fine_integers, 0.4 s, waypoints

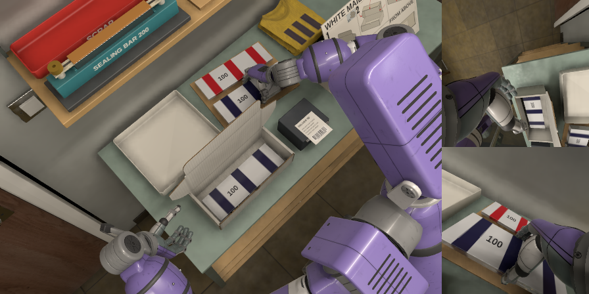R 600 -162 42, 2 12 -99, 98 -21 0, 85, tips 15 -2 125, 21 98 126, 4 98 126, -13 98 121. L 435 338 210, 16 -89 -42, 35 -35 87, 61, tips 15 -9 125, 21 -85 125, 4 -85 125, -12 -86 122. Base. Camera 147 382 1199, 32 -25 -92, -74 -67 -8
59979,-16150,4161,-23782,-19250,-1402,8461,1499,-153,12493,2111,9776,12553,390,9839,12567,-1255,9822,12143,43480,33845,21007,19499,4569,-725,6077,1513,-874,12452,2098,-8453,12542,404,-8451,12528,-1247,-8565,12160,0,0,0

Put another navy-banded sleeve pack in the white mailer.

60037,-16134,8721,-23794,-19256,-1433,6961,1580,3058,12422,2008,7831,12702,393,9144,12547,-1247,9278,12231,43480,33848,21018,19502,4568,-724,6117,1527,-830,12451,2096,-8443,12552,403,-8446,12532,-1249,-8548,12159,-23,-9,1
